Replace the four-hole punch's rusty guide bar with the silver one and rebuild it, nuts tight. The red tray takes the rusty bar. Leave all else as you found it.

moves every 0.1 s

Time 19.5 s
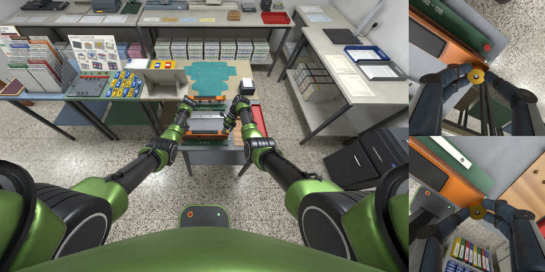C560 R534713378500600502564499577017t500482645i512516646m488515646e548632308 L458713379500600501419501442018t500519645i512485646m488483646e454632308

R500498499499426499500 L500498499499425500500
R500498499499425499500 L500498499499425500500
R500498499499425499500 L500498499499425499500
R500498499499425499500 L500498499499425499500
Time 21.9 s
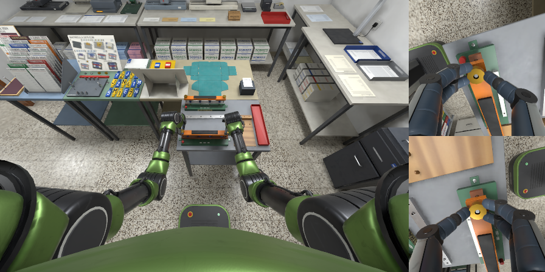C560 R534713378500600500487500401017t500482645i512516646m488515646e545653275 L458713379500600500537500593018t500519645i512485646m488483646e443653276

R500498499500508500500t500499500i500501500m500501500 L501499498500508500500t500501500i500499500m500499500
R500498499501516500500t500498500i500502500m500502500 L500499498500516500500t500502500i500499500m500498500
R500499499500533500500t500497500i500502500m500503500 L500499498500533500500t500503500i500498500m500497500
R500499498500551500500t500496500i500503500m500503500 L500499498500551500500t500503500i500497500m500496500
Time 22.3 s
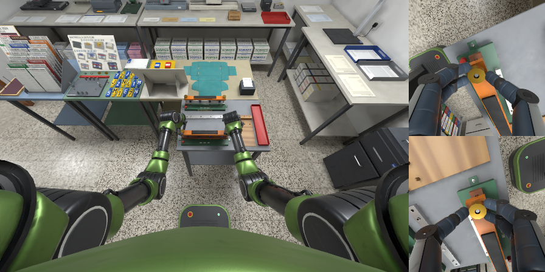C560 R534713378500600500471499404022t500479645i512519647m488518647e544652276 L458713379500600500552500585023t500522645i512483647m488481646e443652278

R500500499500564499500t500494500i500506500m500507500 L500499499500564500500t500505500i500492500m500495500
R500500500500570499500t500494500 L501499500500570499500t500505500
R500499500500572499500t500497501 L500498501501572499500t500503500i500495500
R501498500500572499500 L501498500500572498500
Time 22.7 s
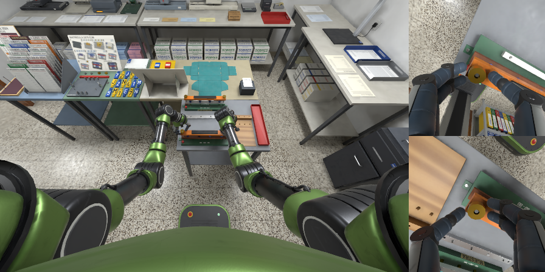C560 R534713378499600499420499440033t500473645i512524647m488524647e540648286 L458713379499600499593501538033t500526645i512476647m488476646e441648288

R501498499500572499500 L501498499500572499500t500499500m500499500
R501498498499572499500t500501500 L501498498499572499500
R501498497499573499500 L501498498499573499500
R501498497499573499500 L501497498499572499500
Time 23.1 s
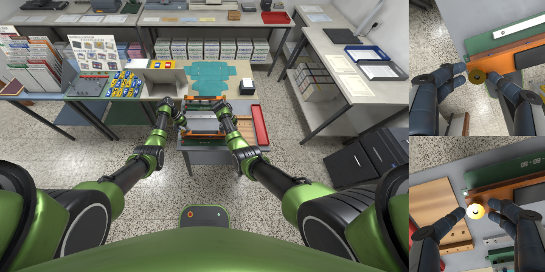C560 R534713378499600501404499527034t500473646i512525647m488525647e537638300 L458713379499600501587501450033t500526645i512475647m488475646e442638302

R502498497499572499500 L500497497499572500500
R502498497498572500500 L501497497499572500500
R501497497499572501500 L500497496499573501500
R501497496499573501500 L500497496499573501500
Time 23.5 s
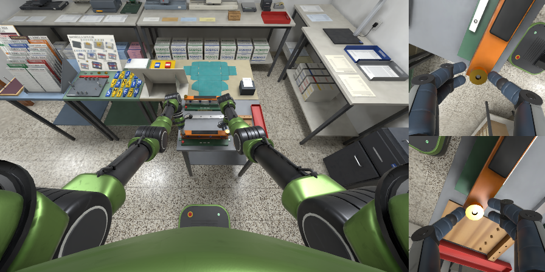C560 R534713378500600501453499588034t500474646i512525647m488525647e539624314 L458713379501600501524501403033t500526645i512475647m488475646e447624315

R501497495499573501500 L500497496500573501500
R501497495499573501500 L500497496500573501500
R500497496500573501500 L499497496500572501500
R499498496500572501500 L499498496500572502500
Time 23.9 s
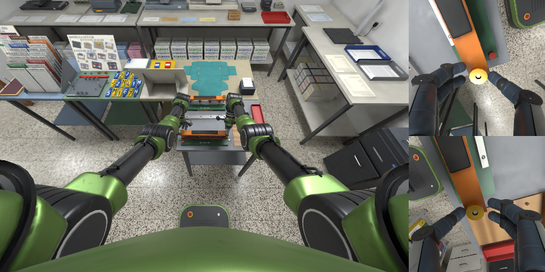C560 R534713378501600500531499595034t500474646i512525647m488525647e545625313 L458713379502600500446501416033t500526645i512475647m488475646e453625313

R499498497501572502500 L498498497501572502500
R499498497501572502500 L499499498501573501500
R499499498501573502500 L498499498501573501500
R499499498501573502500 L498499498501573501500
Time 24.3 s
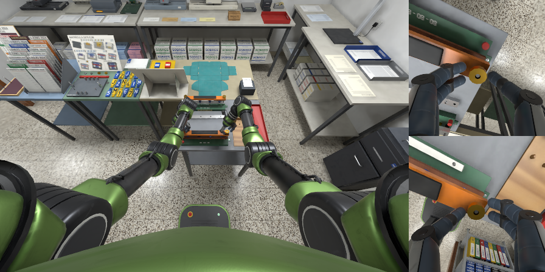C560 R534713378502600500590498543034t500474646i512525647m488525647e550638301 L458713379502600499402501481033t500526645i512475647m488475646e454638300

R499499499501573502500 L498499498502573501500
R499498499501573501500 L499498499502573501500
R499498499501573501500 L499498499502572501500
R499499499502572500500 L499498500502572500500
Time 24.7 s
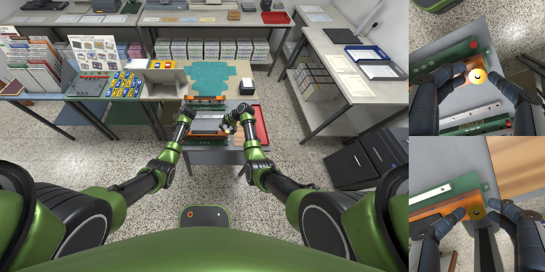C560 R534713378501600498593498464034t500474646i512525647m488525647e550648286 L458713379501600498419501558033t500526645i512475647m488475646e451648286

R499499500502571500500 L499499500502571500500
R499499500503568500500 L499499501502568499500
R498498501503550500500 L499498501503550499500
R498498501503529500500 L499498502503529499500
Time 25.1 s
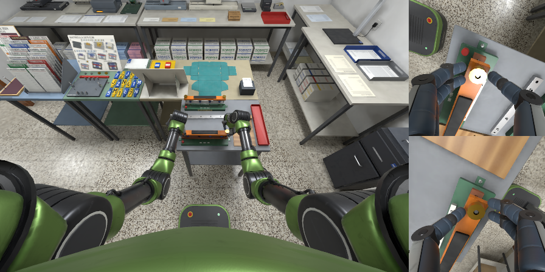C560 R534713378500600498544498410034t500474646i512525647m488525647e548652277 L458712379500600498479502598033t500526645i512475647m488475646e446652277

hold
hold
hold
hold
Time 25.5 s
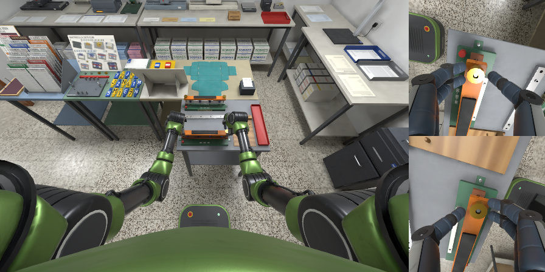C560 R534713379500600500535500406034t500474646i512525647m488525647e547653276 L458712379500600500490500599033t500526645i512475647m488475646e446653276

Rt500506500i500494500m500494500 Lt500496501i500505500m500504501
hold
Ri500494500 Lt500495500i500506500m500504500
Rt500506500i500494500m500494500 Lt500494500i500506500m500506500
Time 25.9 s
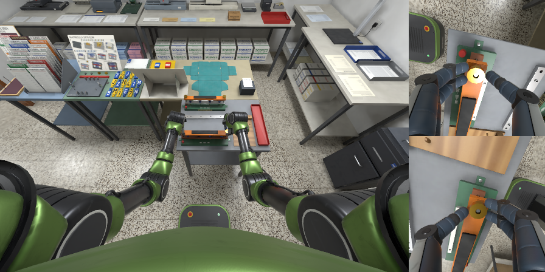C560 R534712379500600500535500406024t500479646i512520647m488520647e547653276 L458712379500600500489500599026t500522646i512480647m488478647e446653276

Rt500506500i500494500m500494500 Lt500494500i500506500m500506500
Rt500501500i500499500m500497500 Lt500494500i500502500
Rt500506498i500495498m500495498 Lt500500499i500500499m500506499
Rt500512495i500490496m500491496 Lt500493497i500506498m500505498
